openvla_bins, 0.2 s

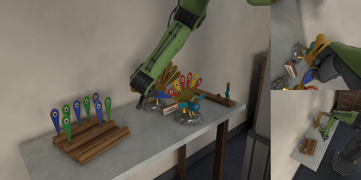R 91 16 945, 69 30 66, -58 -30 75, 0, tips 15 39 124, 24 53 126, 6 54 125, -10 38 60. Base. Camera 1317, -6 -93 -37

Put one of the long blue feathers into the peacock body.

132 129 132 128 130 129 0 128 128 128 128 128 128 128 128 128 128 128 128 128 128 128
